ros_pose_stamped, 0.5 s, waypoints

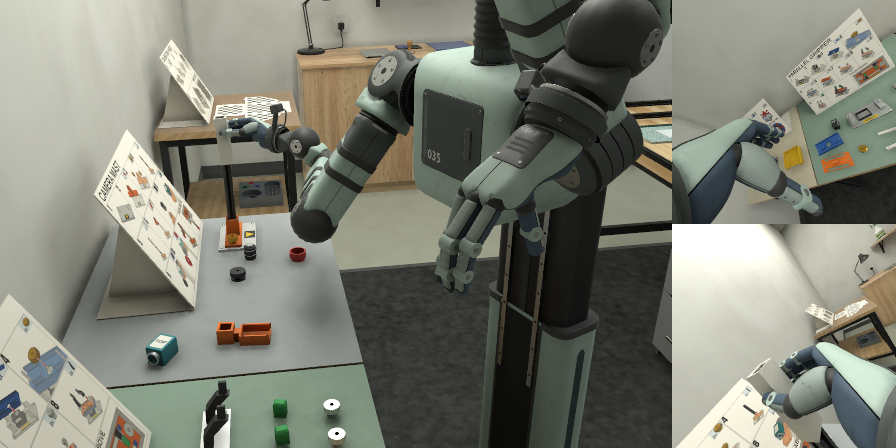R 269 -645 276, 92 -38 -2, -38 -92 4, 22, tips 13 20 104, 18 55 105, 4 55 105, -10 54 101. L 397 397 442, 0 0 -100, -100 0 0, 81, tips 13 10 103, 18 -89 104, 3 -89 105, -11 -90 102. Base. Camera 750 774 710, -43 -80 -42, -87 49 -3
right_pose: {position: {x: 0.2685, y: -0.6447, z: 0.2760}, orientation: {x: 0.704, y: -0.124, z: 0.683, w: 0.152}}
right_gripper: {position: 0.0223}
right_thumb: {thumb_x: 0.0129, thumb_y: 0.0201, thumb_z: 0.1045}
right_index: {index_x: 0.0178, index_y: 0.0552, index_z: 0.1054}
right_middle: {middle_x: 0.0037, middle_y: 0.0548, middle_z: 0.1048}
right_ring: {ring_x: -0.0101, ring_y: 0.0542, ring_z: 0.1010}
left_pose: {position: {x: 0.3967, y: 0.3966, z: 0.4418}, orientation: {x: 0.707, y: -0.707, z: 0.000, w: 0.001}}
left_gripper: {position: 0.0806}
left_thumb: {thumb_x: 0.0126, thumb_y: 0.0103, thumb_z: 0.1033}
left_index: {index_x: 0.0177, index_y: -0.0890, index_z: 0.1043}
left_middle: {middle_x: 0.0034, middle_y: -0.0895, middle_z: 0.1053}
left_ring: {ring_x: -0.0105, ring_y: -0.0901, ring_z: 0.1021}
base: {forward: 0.0000, left: 0.0000, turn_left: 0.000}

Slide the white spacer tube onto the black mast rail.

right_pose: {position: {x: 0.2659, y: -0.6412, z: 0.2693}, orientation: {x: 0.694, y: -0.109, z: 0.691, w: 0.169}}
right_gripper: {position: 0.0074}
right_thumb: {thumb_x: 0.0129, thumb_y: 0.0475, thumb_z: 0.0952}
right_index: {index_x: 0.0172, index_y: 0.0412, index_z: 0.1002}
right_middle: {middle_x: 0.0035, middle_y: 0.0470, middle_z: 0.1022}
right_ring: {ring_x: -0.0099, ring_y: 0.0504, ring_z: 0.0997}
left_pose: {position: {x: 0.3964, y: 0.3976, z: 0.4415}, orientation: {x: 0.707, y: -0.707, z: -0.001, w: 0.001}}
base: {forward: -0.0001, left: 0.0000, turn_left: 0.000}
